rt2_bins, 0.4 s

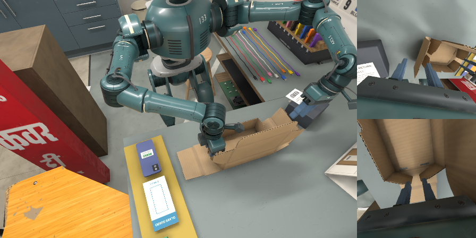R 521 -81 72, 1 0 -100, 100 -6 1, 29. L 541 261 135, -2 -37 -93, 4 -93 37, 47. Base. Camera 801 -260 724, -57 15 -81, 34 94 -7

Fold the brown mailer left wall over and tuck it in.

0 128 128 128 128 128 128 186 127 148 115 114 140 154 146 128 128 128
